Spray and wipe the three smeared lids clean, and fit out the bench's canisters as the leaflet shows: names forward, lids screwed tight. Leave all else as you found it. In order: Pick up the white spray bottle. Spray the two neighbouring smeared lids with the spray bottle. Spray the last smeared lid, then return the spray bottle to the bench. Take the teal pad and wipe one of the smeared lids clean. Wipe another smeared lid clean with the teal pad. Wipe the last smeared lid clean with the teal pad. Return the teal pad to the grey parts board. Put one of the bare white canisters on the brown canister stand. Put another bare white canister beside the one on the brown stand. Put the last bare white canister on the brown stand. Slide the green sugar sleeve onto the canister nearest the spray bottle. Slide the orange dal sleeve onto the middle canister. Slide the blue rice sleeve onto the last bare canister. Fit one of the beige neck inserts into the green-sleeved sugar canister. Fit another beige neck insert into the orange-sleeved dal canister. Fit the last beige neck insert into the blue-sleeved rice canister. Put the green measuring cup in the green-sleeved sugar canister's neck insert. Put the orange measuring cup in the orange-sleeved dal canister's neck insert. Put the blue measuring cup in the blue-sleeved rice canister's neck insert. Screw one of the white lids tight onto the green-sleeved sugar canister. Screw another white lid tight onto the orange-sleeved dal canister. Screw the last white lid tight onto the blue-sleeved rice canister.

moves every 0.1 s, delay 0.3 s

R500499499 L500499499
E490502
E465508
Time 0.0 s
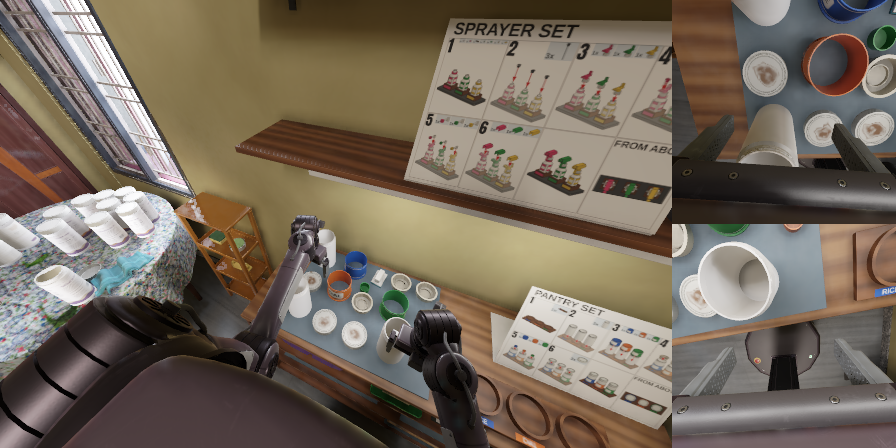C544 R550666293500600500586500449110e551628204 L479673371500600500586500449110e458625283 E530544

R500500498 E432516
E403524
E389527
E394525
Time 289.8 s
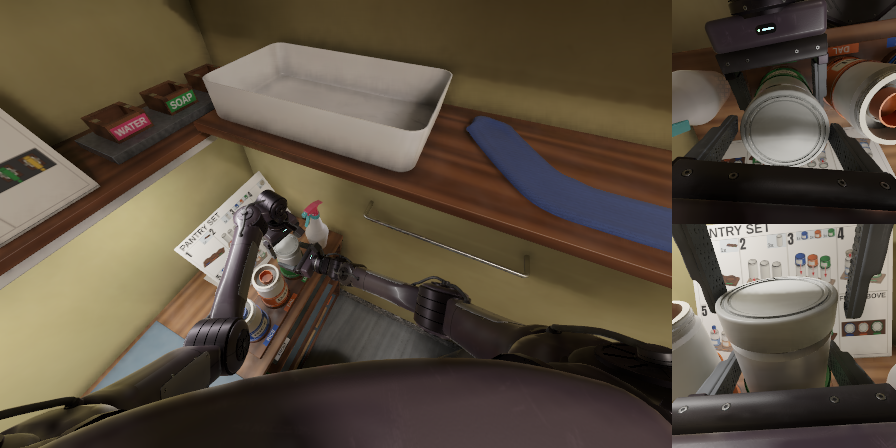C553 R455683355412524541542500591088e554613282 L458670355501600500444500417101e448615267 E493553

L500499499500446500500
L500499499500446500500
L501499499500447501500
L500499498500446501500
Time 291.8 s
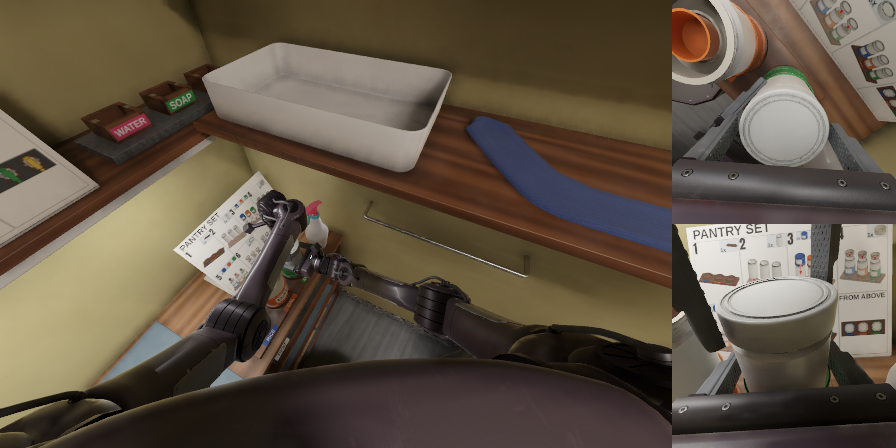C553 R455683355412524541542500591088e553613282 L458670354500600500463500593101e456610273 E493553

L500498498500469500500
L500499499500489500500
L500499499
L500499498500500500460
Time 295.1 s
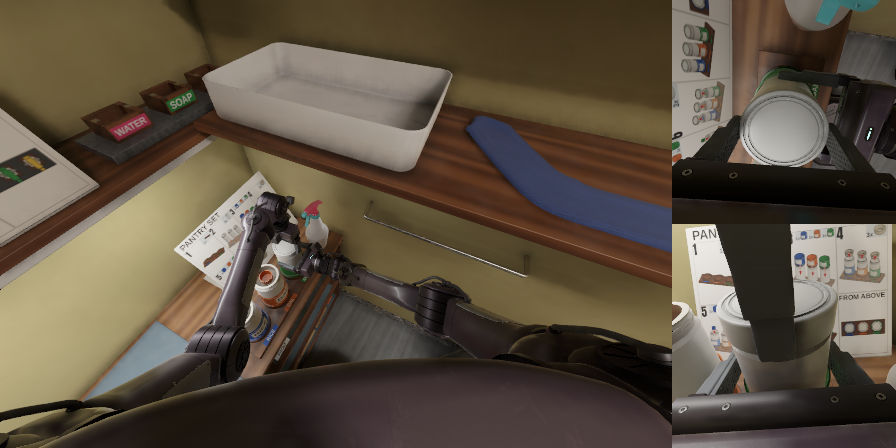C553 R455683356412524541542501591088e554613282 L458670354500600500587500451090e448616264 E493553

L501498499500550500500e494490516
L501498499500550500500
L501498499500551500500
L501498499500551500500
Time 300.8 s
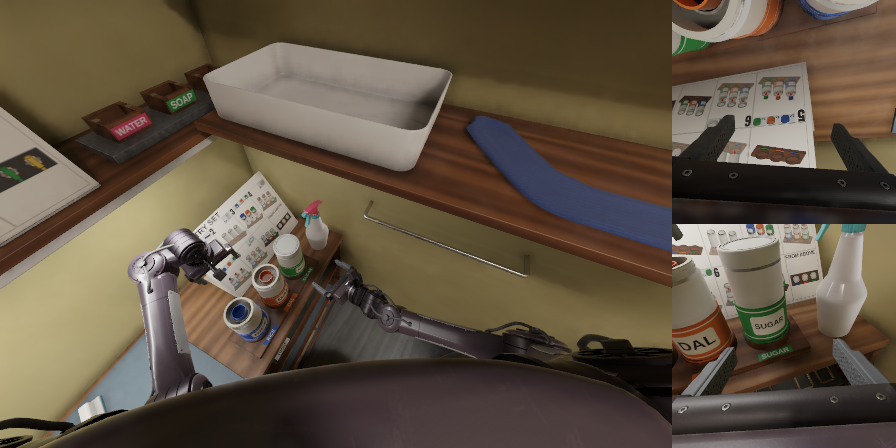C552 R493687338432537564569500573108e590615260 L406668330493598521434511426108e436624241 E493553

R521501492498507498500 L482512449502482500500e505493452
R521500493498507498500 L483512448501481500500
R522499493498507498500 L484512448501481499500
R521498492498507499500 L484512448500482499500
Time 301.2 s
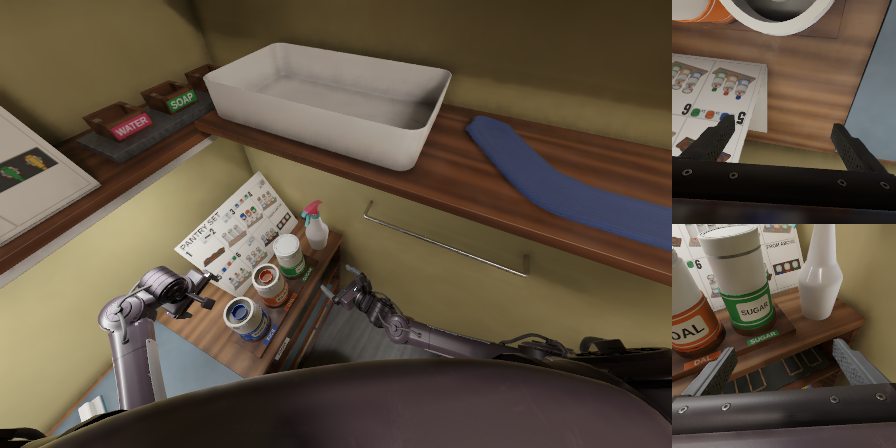C552 R500689335440541568575500566108e594614255 L398673312488597522454514412108e436624220 E493553

R521497493498507499500 L485512448499482500500
R521496494498507498500 L486512448499481500500
R521496494498507498500 L487512447499481499500e518487476
R521495493498507499500 L488511447499482499500e521490483
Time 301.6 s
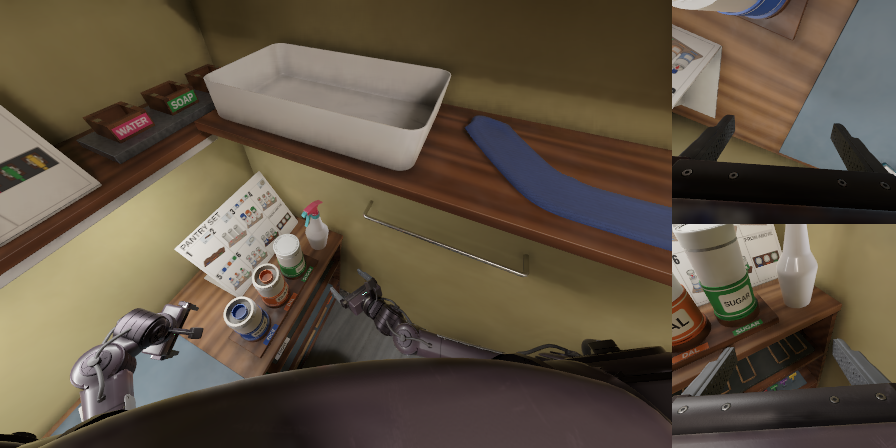C552 R511689331449545574583500556108e599612251 L389679286482597519484516403108e439620201 E493553

R521494494498507499500 L488511447498482499500e519491487
R520492495497507499500 L489512447498482498500
R520491496497507499500 L489512446498482497500
R519492495498507498500 L490512446498481497500
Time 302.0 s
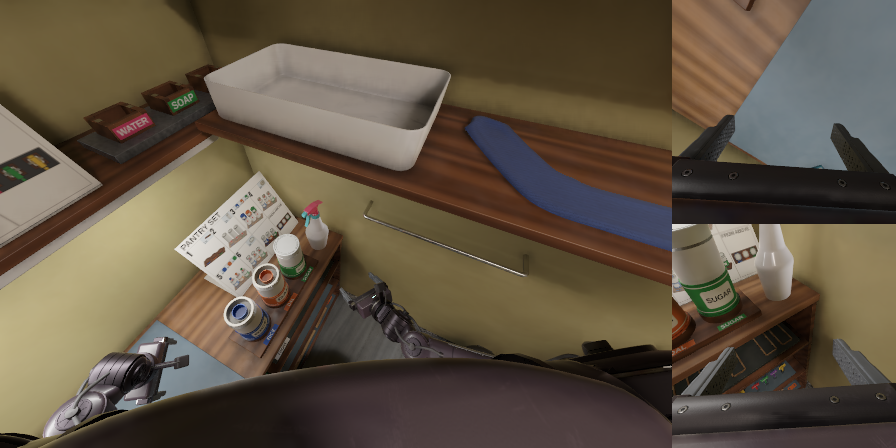C552 R520687329459549577588500547108e603609247 L383685264479597512512514402108e446614190 E493553

R519491495498507498500e510491498 L491511447498481497500
R519490495497506499500 L491511447499482496500
R519489497497507500500 L492511448500482496500e504504506
R518489497498507499500 L493511449500482496500e501504506
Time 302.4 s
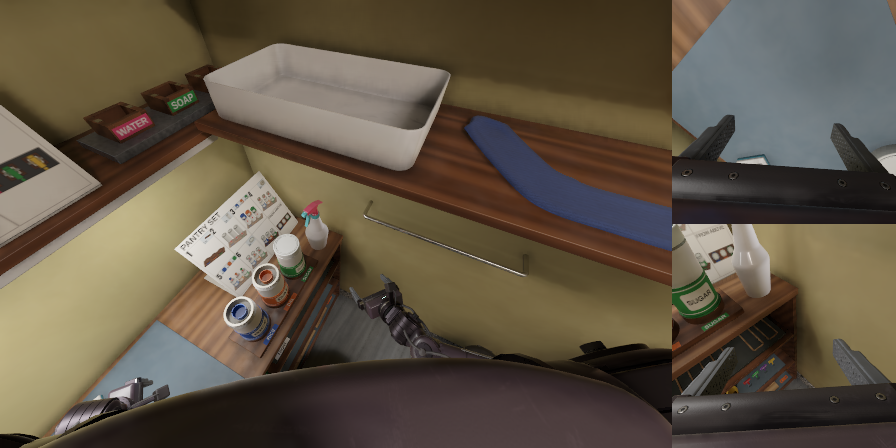C552 R529684327468553579593500538108e607605244 L378690240481598503540511409108e453612187 E493553

R518488496498507499500 L493511448500482495500e495503504
R517487497498507499500 L492511448501482495500e489502501
R517487498497507499500 L492511449502482495500e486501499
R516488498497506499500 L493510449502482495500e484500497
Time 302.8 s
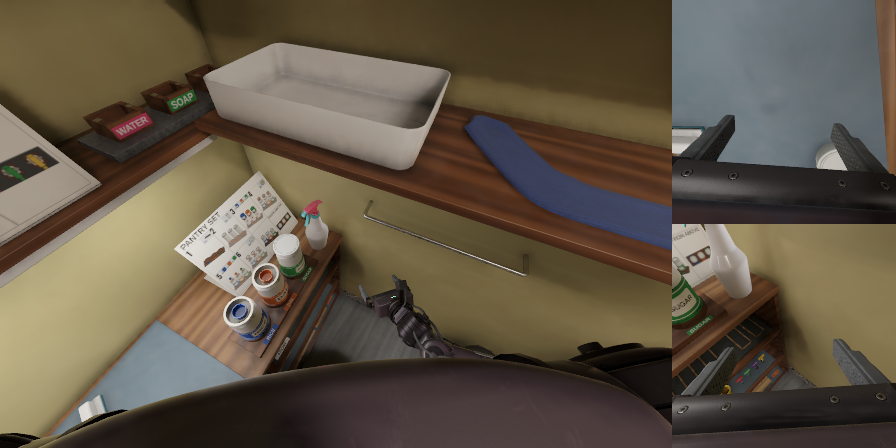C552 R537679326477557579596500528108e612601243 L374695218487599498564507424108e455612189 E493553

R516488498498506500500 L494510451502483496500e481498496
R515491499498506500500 L495509457502485496500e482497495
R512495499498505500500 L497506466501488497500e484497495
R507498500 L498503481500493498500
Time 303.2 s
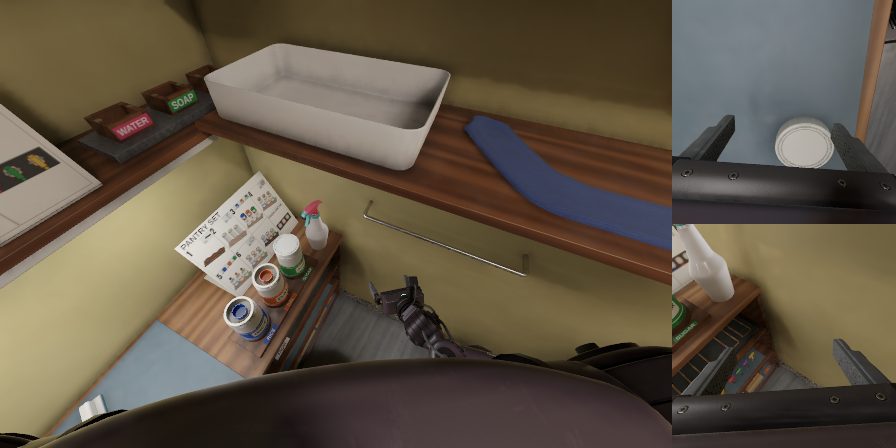C552 R544674325486560578598500518108e616596243 L371700195495600498583503444108e449613189 E493553

L500500494500498500500
hold
hold
L500500500
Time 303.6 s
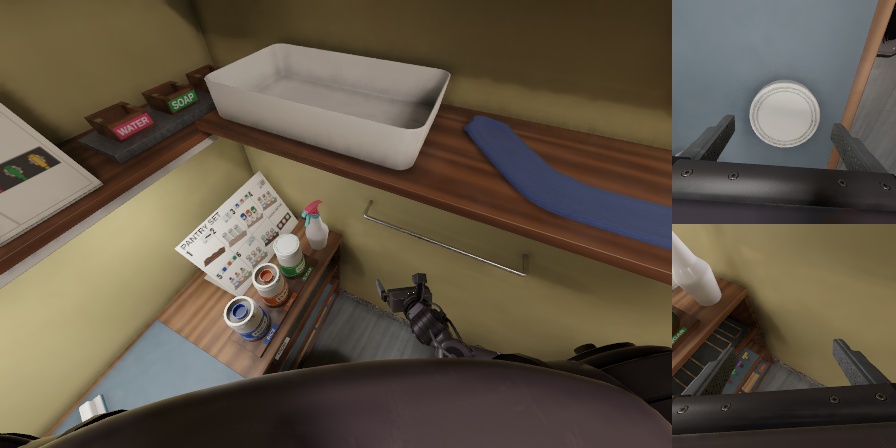C552 R550671324491562578599500511108e618593243 L369703181500600500592500460108e442612188 E493553

hold
R500500500
R500501501
hold
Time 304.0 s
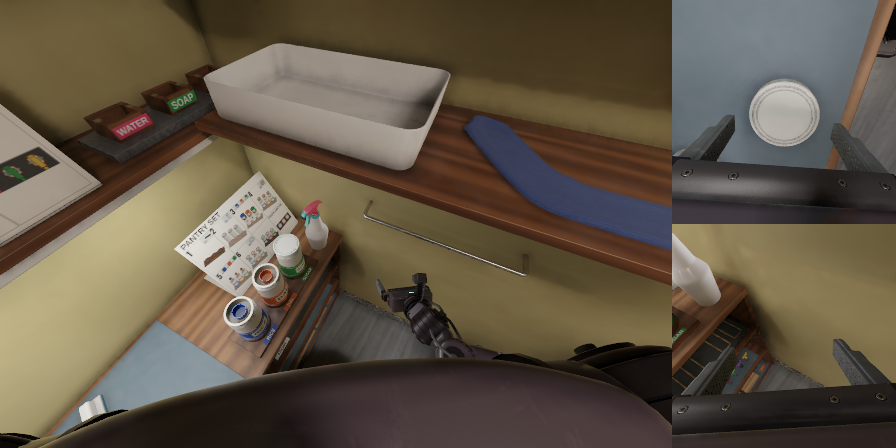C552 R550671324491562578599500511108e618593243 L369703180500600500592500460108e442612187 E493553

hold
R500500500
hold
L500504500
L500513500
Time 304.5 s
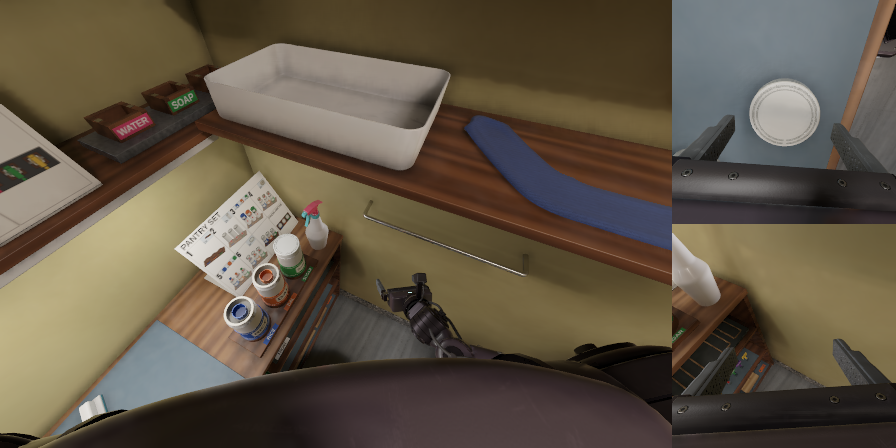C552 R550671325491562578599500511108e618593243 L369703180500600500592500460108e442612187 E493553

L501520500
L501522500
L500518500
L500509500
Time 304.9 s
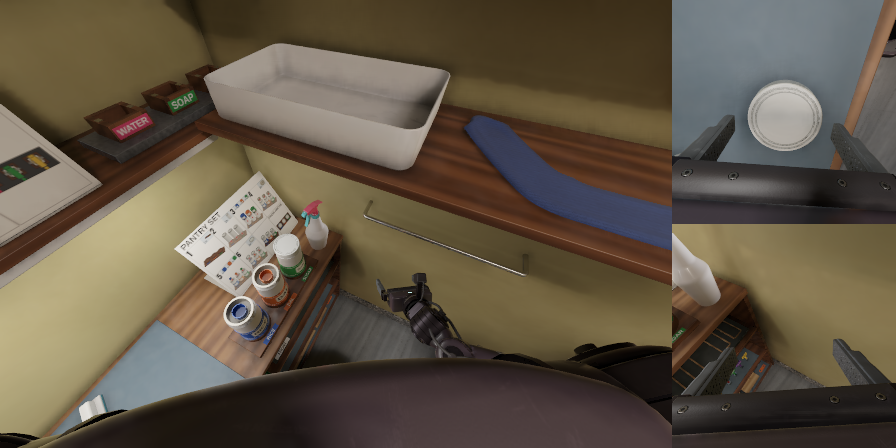C552 R550671325491562578599500511108e618593243 L369706181500600500592500460108e442612188 E493553

hold
hold
L501499499500500500460
L500499499500500500460
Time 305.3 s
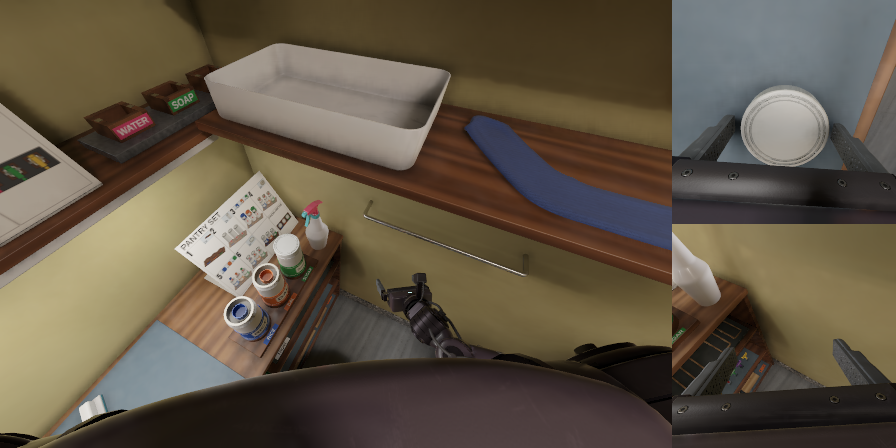C552 R550671325491562578599500511108e618593243 L369713181500600500592500460108e440612188 E493553

L500500500500500500460
L500500500500500500460
L500500500500500500460
L500500500500500500490
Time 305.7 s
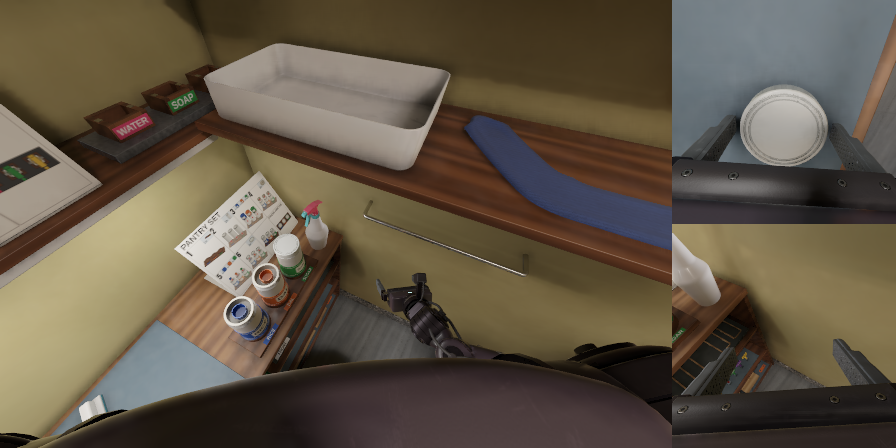C552 R550671325491562578599500511108e618593243 L369713180500600500592500460098e440612188 E493553

L500500500500500500490
L500500500500500500490
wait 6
L500500501
L500501502
hold
hold
L500487502
R498500499 L500475506500498500500e509502502
R494501498501498500500 L497477519500493500500e508507511
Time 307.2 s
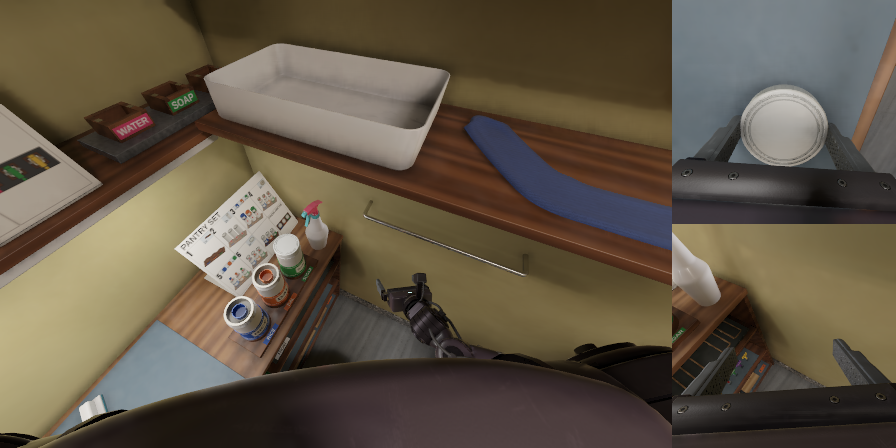C552 R549671325491562578599500511108e618593243 L369713181500600500592500460089e439612188 E493553

R490502497502495500500 L496486534500488499500
R488502499503495500500 L495491539500486499500
R488503501502496500500 L496494534500488500500
R493502501 L498497520500493500500
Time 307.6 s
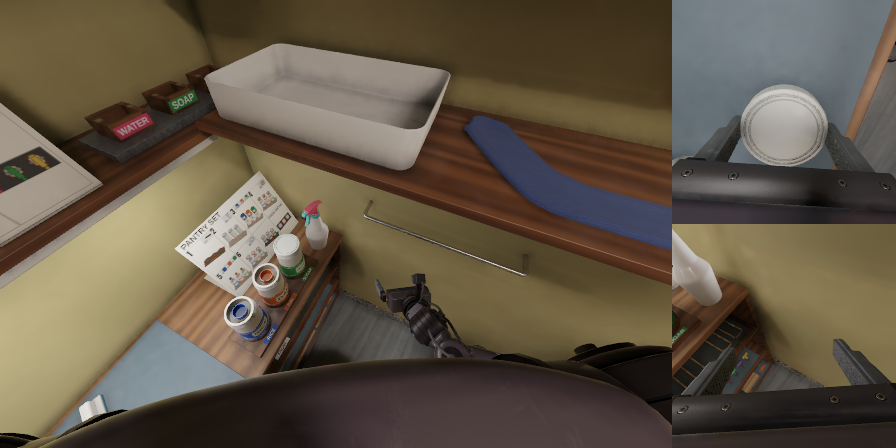C552 R548672324490562578599500513108e617594243 L369706185500600500593501464089e443614190 E493553

hold
R500499498
hold
hold
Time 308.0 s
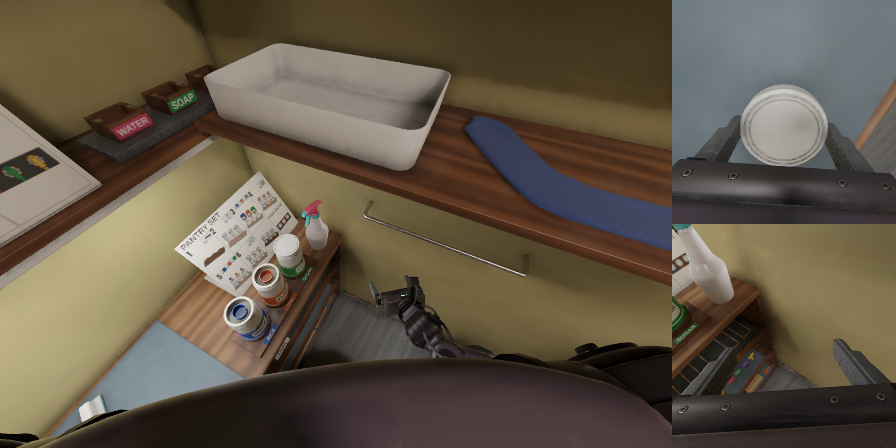C552 R544673324485560579598500518108e616596242 L368703198500600500598500480089e444618197 E493553

L500500500
B496501503
B484502512
B469503523
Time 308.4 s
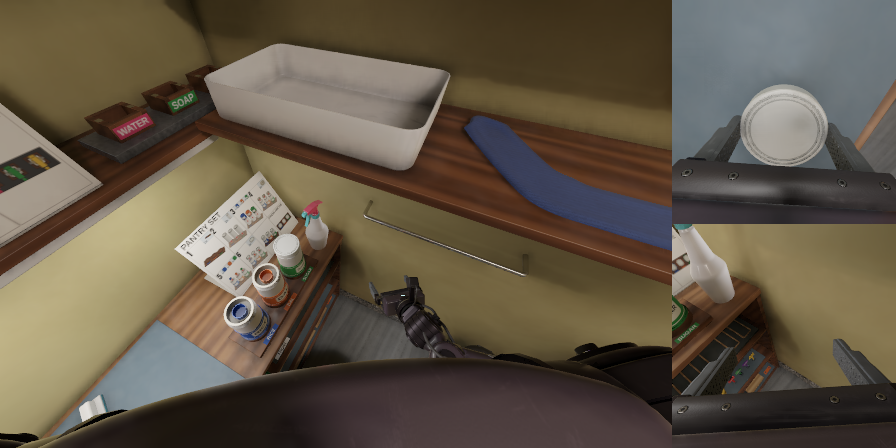C552 R544673324485560579598500518108e616596242 L367703198500600500598500480089e443618197 E493553

B458504530
B457504531
B464503526
B478502516
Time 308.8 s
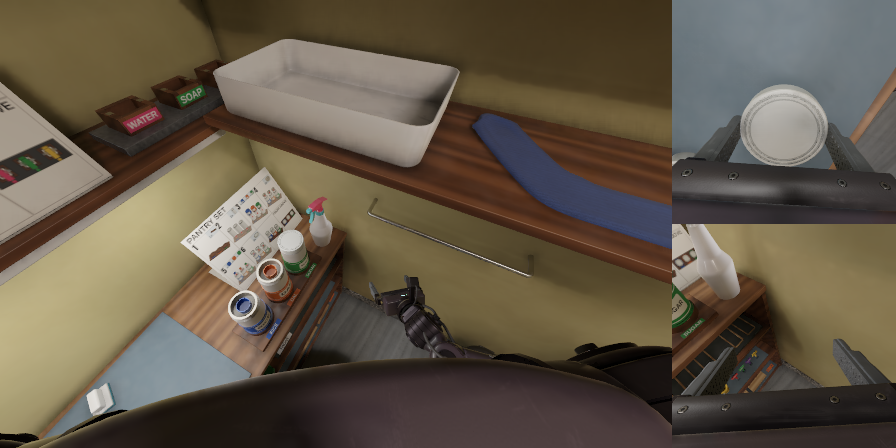C553 R544673322485560579598500518108e616596238 L367702196500600499598500480089e443617193 E493553

hold
hold
hold
hold
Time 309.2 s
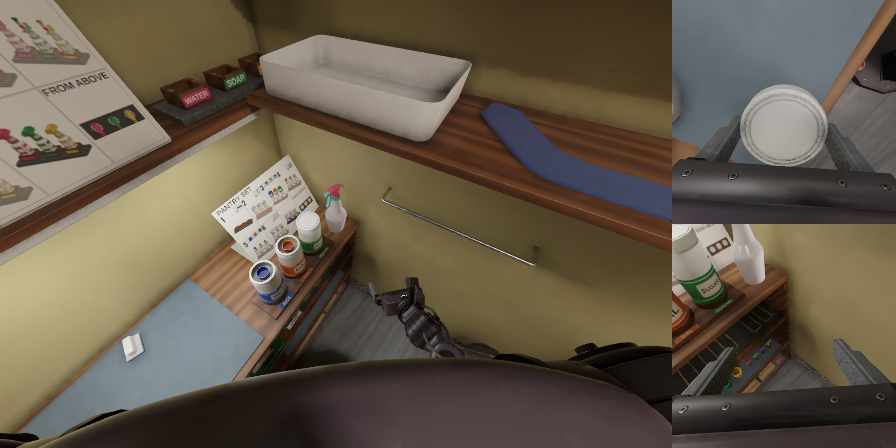C552 R544672326485559580598499518108e616596247 L368704200500600501598500480089e444618201 E493553

hold
hold
hold
hold
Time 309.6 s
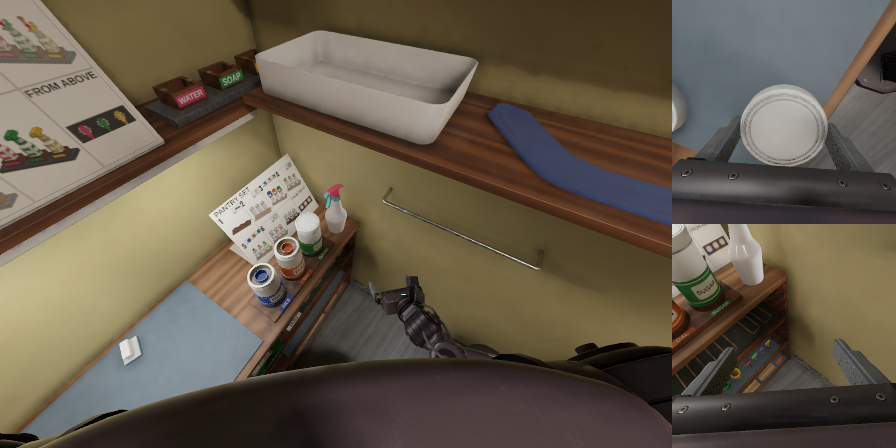C553 R544673323485560579598500518108e616596240 L367703197500600499598500480089e443618195 E493553

hold
hold
R494500501501498500500 L499495516500494500500
R488500501502496500500 L498492532500488500500
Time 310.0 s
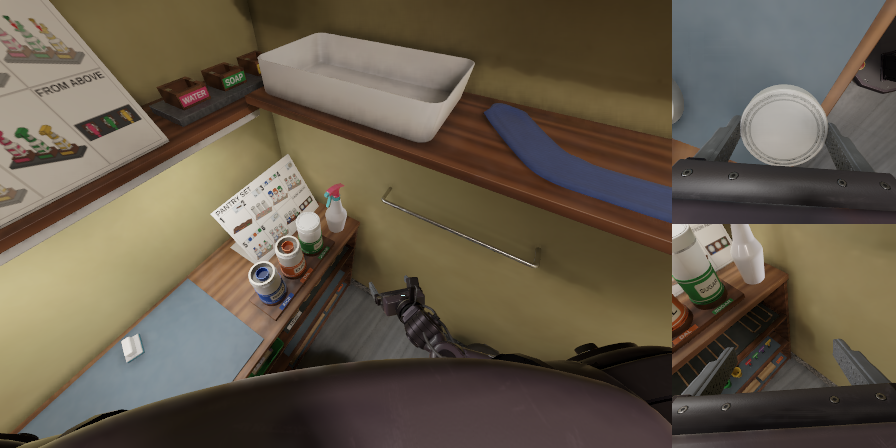C552 R544673324485559579598500518108e616596243 L367703199500600500598500480089e443618198 E493553

R484502503502495501500 L498491544500485500500
R482503505503494501500 L498490550500483500500
R481503505503493501500 L499489553500482500500
R481503505503493501500 L501488552500481500500
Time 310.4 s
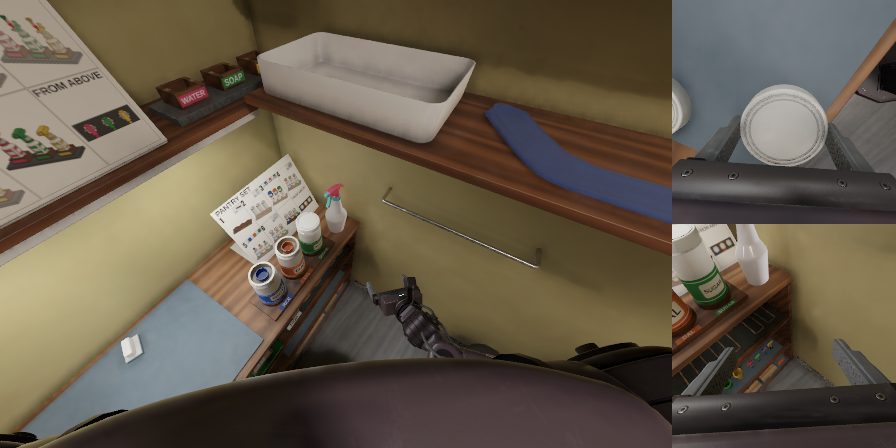C552 R541673325483558579598499521108e615597243 L367701206500600500599500489089e444620202 E493553

R481502505503493501500 L502488550500481500500
R481501505503494501500 L504488550500482500500
R482502504503494501500 L505487550500482500500
R482502504503493502500 L506487550501482500500
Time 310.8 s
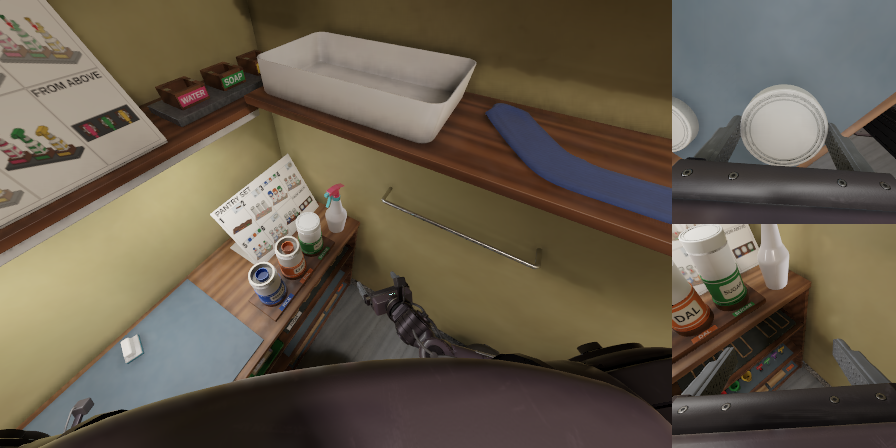C552 R533674326475555580595500531108e612601243 L367696228500600500599500517089e446624215 E493553

R481501505502493502500 L507486550501482500500
R482501505502493501500 L509486550500482500500
R482501505503494501500 L511486549500482500500
R482502505503494502500 L512485548501482500500
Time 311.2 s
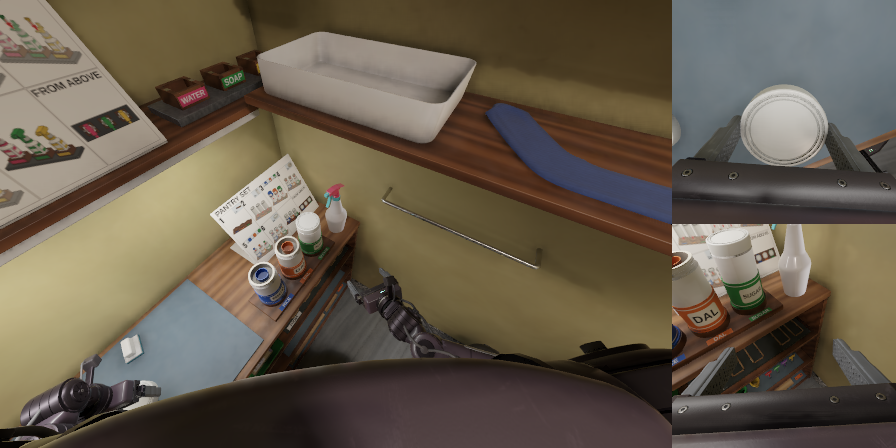C552 R524675329466550579592500540108e608604245 L369691250500600500590500544089e449625224 E493553

R481501505503493502500 L513484548501482500500
R482501505503493502500 L515484548500482500500
R482501506503494502500 L517484547500482500500
R482501505502494502500 L519484546500482500500
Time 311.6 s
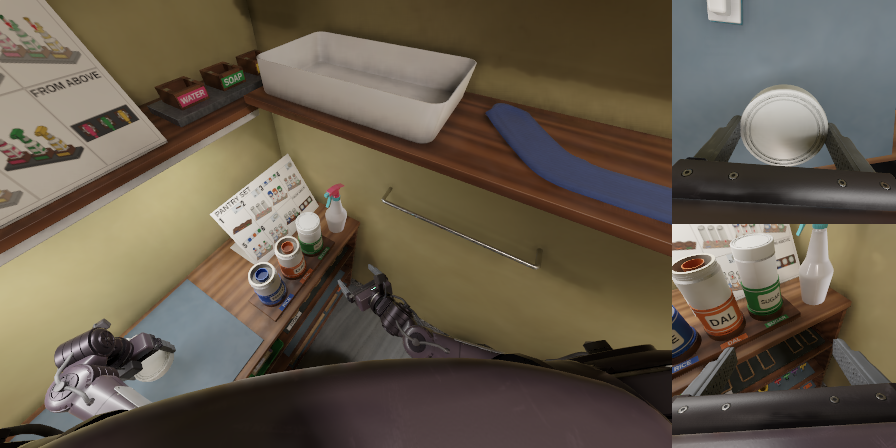C552 R516676332457546577587500549108e605607248 L373685272500600500574500567089e449625228 E493553

R482501505502493501500e492504513 L521483545500482500500
R482501505503493502500 L523483543501482500500
R482501506503493502500 L525482542501481500500
R482501505502494502500 L527482541500481500500
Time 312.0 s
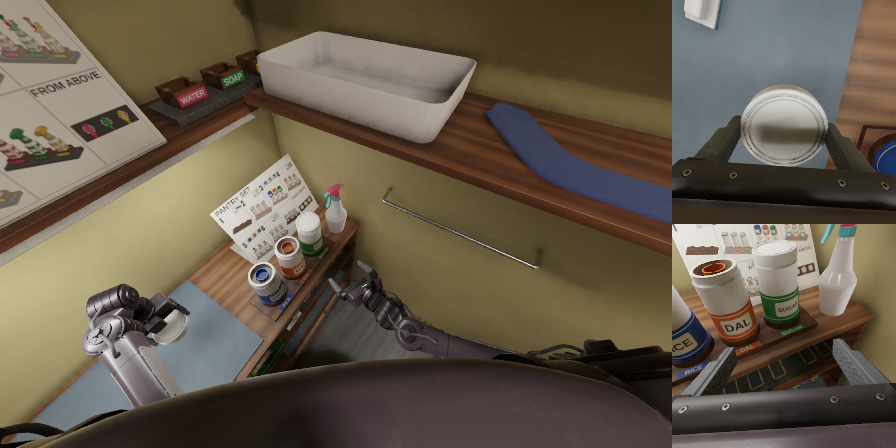C552 R508677335448542574582500557108e601610251 L381678293500600500553500585089e445625232 E493553

R482500506502494502500 L529482540500482500500
R482500505502493502500 L531483538501482500500
R482500506502493502500 L534482536501482500500
R482501505502494502500 L535482534500482500500
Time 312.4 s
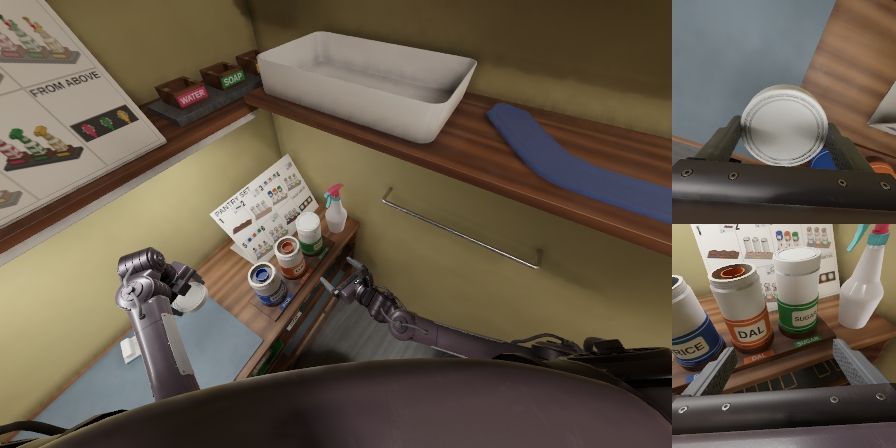C552 R500678337440538570576500565108e597612255 L392670312500600499526501596089e441625237 E493553

R482501505502494502500 L538483533500481499500
R482501505502493502500 L540484530501482499500
R483500506502493503500 L542485527501482500500
R483500506502494503500 L545486524500482500500
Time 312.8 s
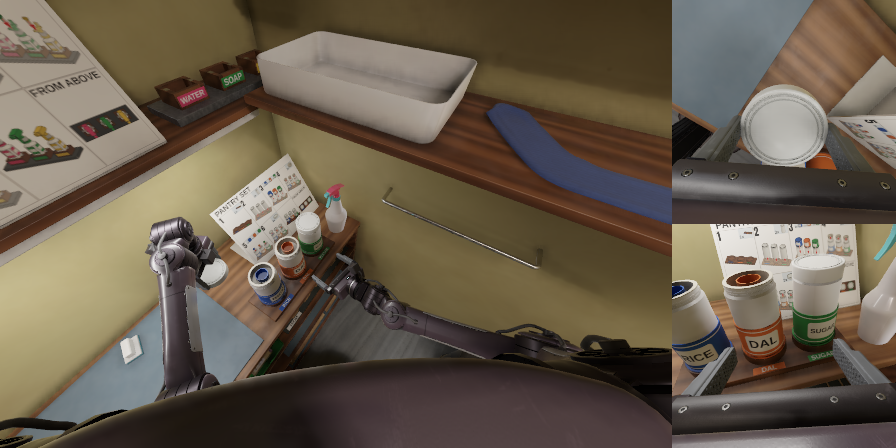C552 R491678340432534565569500572108e592614260 L406663329499600499499501600089e438623245 E493553

R482500505502494502500 L547488521500482500500
R482500505502493502500 L548491518501481500500
R482500505502493503500 L550497514501481500500
R483501505502494503500 L548504510500482500500
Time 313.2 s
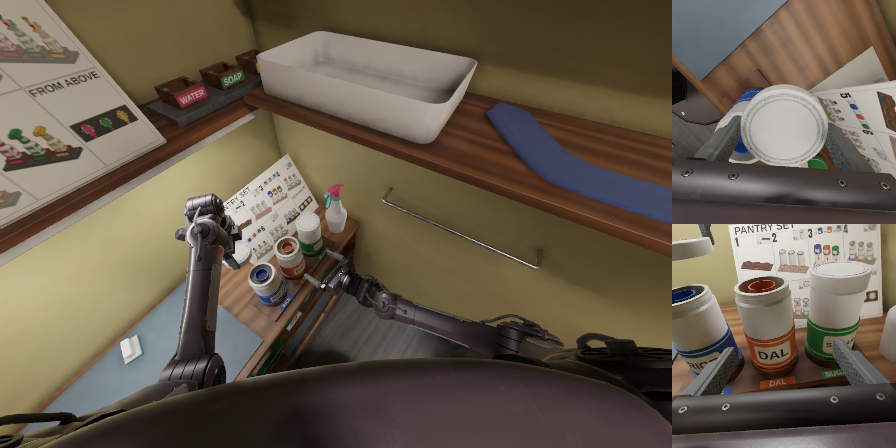C552 R483679343424529559562500579108e586615264 L425657341500600499471501596089e438621254 E493553

R485500504501495502500 L537513506500485499500
R488499503501496501500 L523519502501488499500
R493499501 L511513499501493500500
R498500500500499500500 L503504498
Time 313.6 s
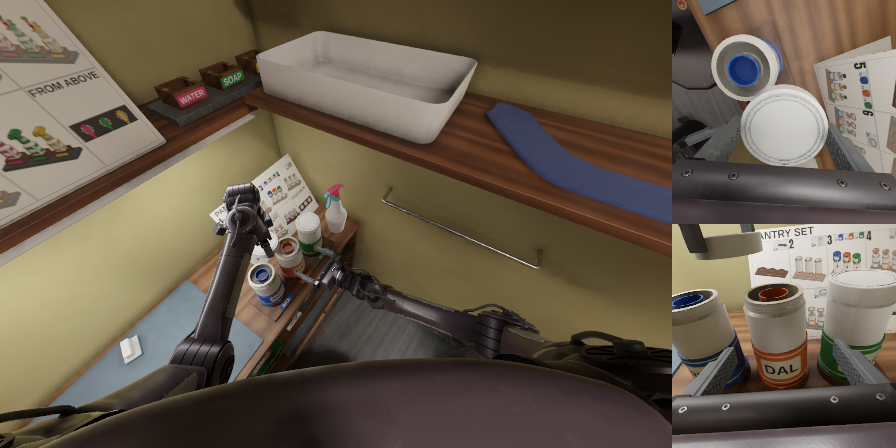C553 R475679346418524552553500584108e579616270 L446655348499600499445500584089e441619260 E493553

hold
hold
hold
hold
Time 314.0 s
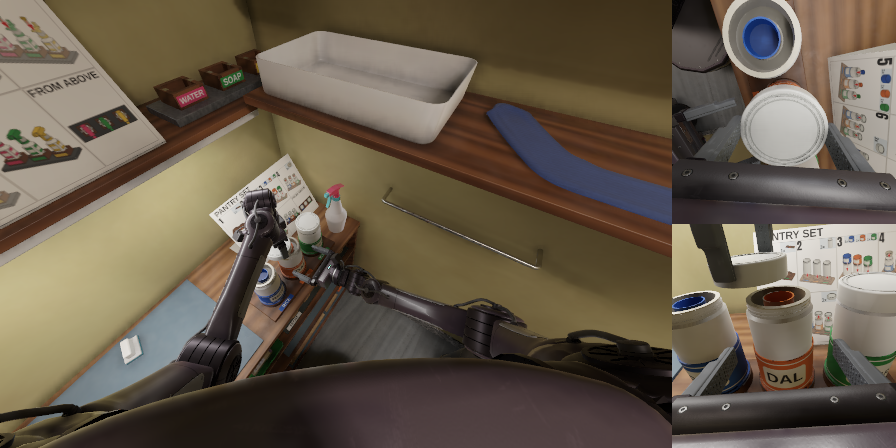C553 R472680347416523549550500587108e576616272 L453661349499600500436500577089e444619260 E493553

hold
L500499498
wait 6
R492501503 L504500503
R484503507 L508501508
R479504510 L511501511
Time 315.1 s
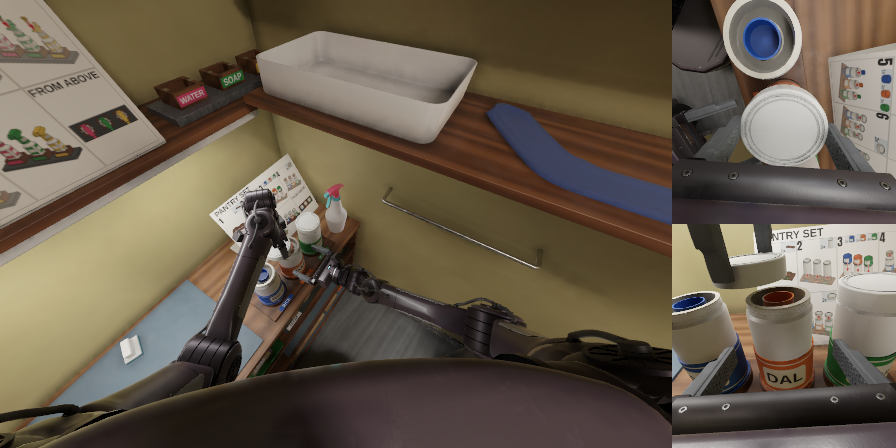C553 R472680347416523549550500587108e576616272 L453661348500600500436500577089e444619260 E493553

R479505511 L511502512
R480504509 L509503508
R484503507 L505505503
R489502504 L502505500
